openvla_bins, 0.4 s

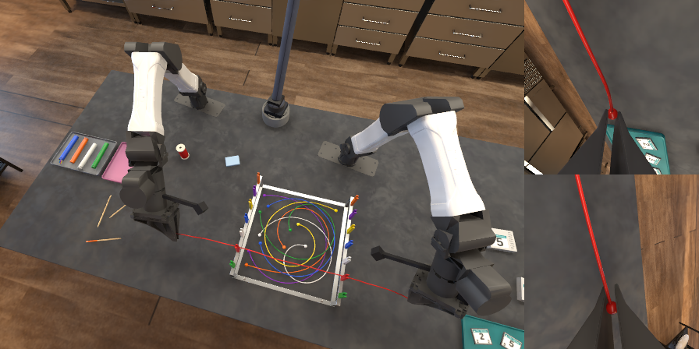R -232 166 720, -4 90 44, -16 42 -89, 7. L 353 291 635, 13 82 55, 68 -48 56, 8. Camera 820, -2 -44 -90

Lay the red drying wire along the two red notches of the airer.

129 132 132 129 128 132 12 125 133 134 126 130 124 15
